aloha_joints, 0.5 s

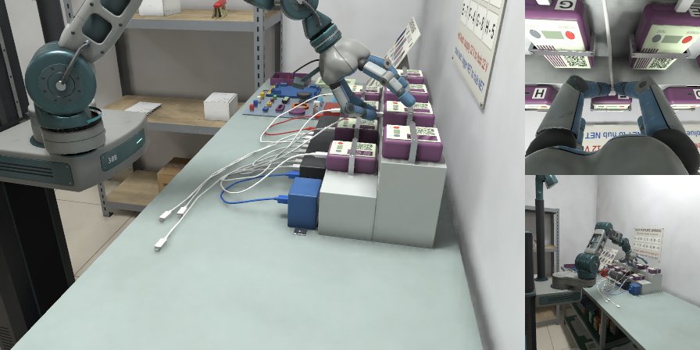R joints 46 -81 32 83 20 28 -30, 711 131 990, 62 7 -78, 49 75 45, 84, tips 0 -17 155, 17 0 157, 0 86 157, -92 0 156. Torso joints 571. Base. Camera 743 -795 1276, -26 86 -44, 96 28 -1
[0.802, -1.418, 0.564, 1.456, 0.352, 0.487, -0.524, 0.53, 0.000, -0.017, 0.155, 0.017, 0.000, 0.157, 0.000, 0.086, 0.157, -0.092, 0.000, 0.156, 0.571, 0.000, 0.000, 0.000]

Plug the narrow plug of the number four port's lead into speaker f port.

[0.805, -1.423, 0.562, 1.462, 0.355, 0.478, -0.522, 0.55, 0.000, -0.024, 0.155, 0.026, 0.000, 0.156, 0.000, 0.083, 0.157, -0.087, 0.000, 0.157, 0.571, 0.000, 0.000, 0.000]
